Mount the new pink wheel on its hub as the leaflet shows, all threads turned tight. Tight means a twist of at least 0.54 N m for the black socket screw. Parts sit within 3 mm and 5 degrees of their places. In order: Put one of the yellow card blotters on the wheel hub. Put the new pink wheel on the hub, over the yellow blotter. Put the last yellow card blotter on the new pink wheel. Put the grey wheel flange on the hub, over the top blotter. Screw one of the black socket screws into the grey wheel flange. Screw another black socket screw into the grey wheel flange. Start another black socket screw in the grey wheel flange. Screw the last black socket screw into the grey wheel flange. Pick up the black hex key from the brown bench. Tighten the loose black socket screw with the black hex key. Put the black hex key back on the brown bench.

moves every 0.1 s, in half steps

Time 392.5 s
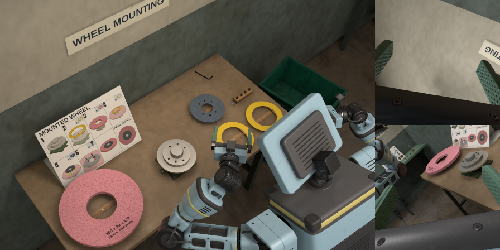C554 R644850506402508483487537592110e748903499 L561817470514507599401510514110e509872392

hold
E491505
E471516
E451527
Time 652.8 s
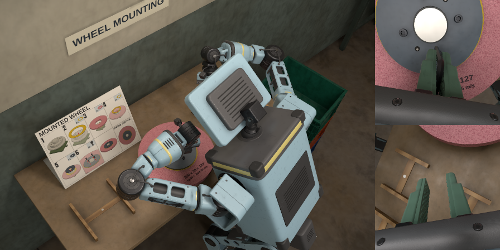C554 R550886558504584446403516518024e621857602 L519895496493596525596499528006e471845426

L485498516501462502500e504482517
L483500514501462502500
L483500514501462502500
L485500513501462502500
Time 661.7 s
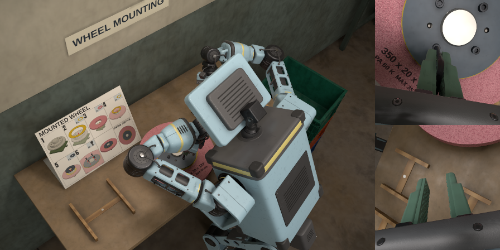C554 R550886558504584446403516518024e621857602 L523899495475597506523500597006e477836444

L499500498502522499500
L500502500500520500500
L500502500500520500500
L500502500500520500500
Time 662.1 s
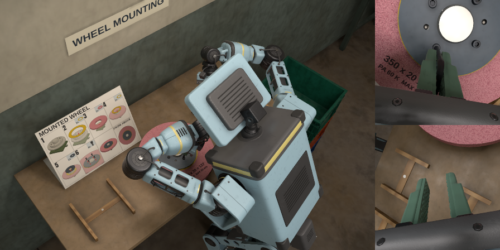C554 R550886558504584446403516518024e621857602 L522899494476596510539500592006e476837442

L500502500500520500500
L500502500500522500500
L500500500499522498500
L500500500499520498500e495498485
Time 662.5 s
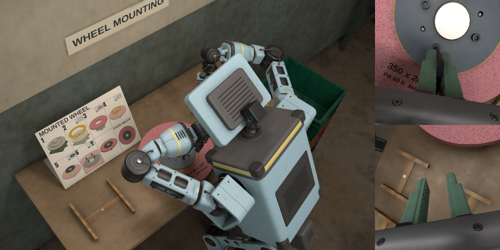C554 R550886558504584446403516518024e621857602 L522899494478597514553500585006e475838440

L500502500500520500500
L500502500500520500500
L500502500502520499500
L500500500500522497500
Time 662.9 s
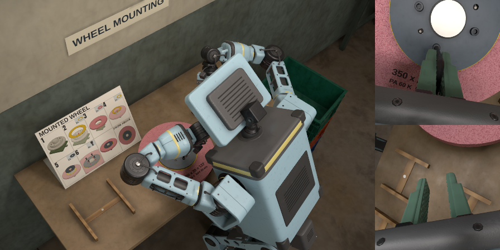C554 R550886558504584446403516518024e621857602 L522899494480597517565500576006e474838437

L500500500499522498500
L500502500500520500500
L501500502500520500500
L501500502500520500500
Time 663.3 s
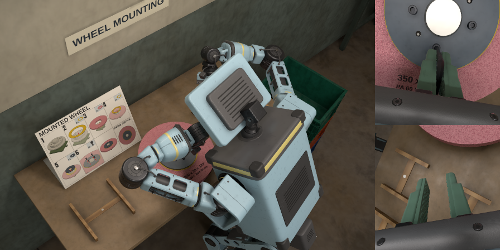C554 R550886558504584446403516518024e621857602 L522899494483597519576500565006e473840434

L500502500502522499500
L500502500502522499500
L501500502499520498500
L501500502499520498500
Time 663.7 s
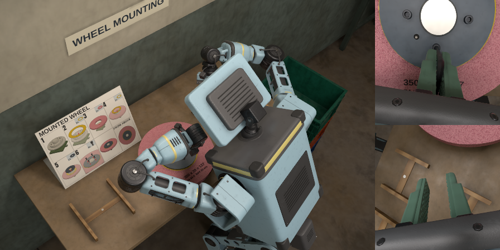C554 R550886558504584446403516518024e621857602 L522899494486597522585500552006e472841432

L500502500502520499500
L500500500502518499500
hold
hold
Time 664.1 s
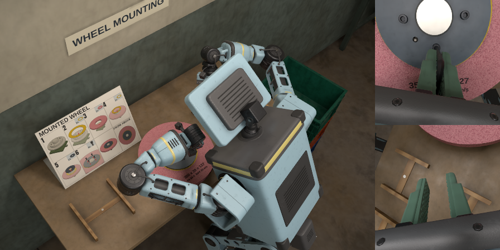C554 R550886558504584446403516518024e621857602 L522899494489597523591500542006e471843429

hold
Le502494499
L501500502502496499500
L501498502
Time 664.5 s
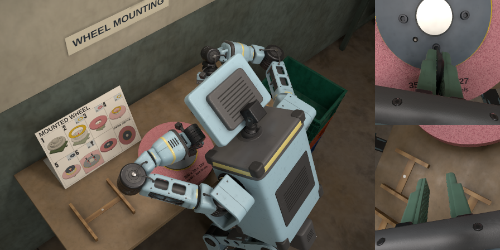C554 R550886558504584446403516518024e621857602 L522899494489597523590500543006e472842429

L501494502500498500500
L501490502
L501488502
L501490502
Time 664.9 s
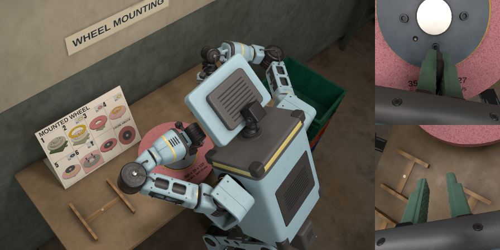C554 R550886558504584446403516518024e621857602 L522897494489597523590500544006e472841430

hold
hold
hold
L497496503500492500500
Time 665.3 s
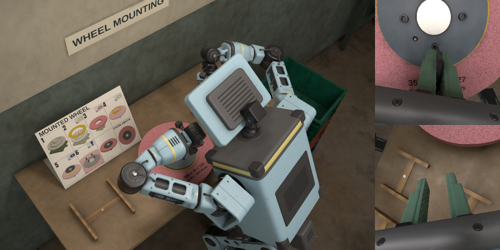C554 R550886558504584446403516518024e621857602 L522896494489597523590500544006e472841429

L491494505500484500500
L488494510501474502500
L482498513501468502500
L481498514501464502500
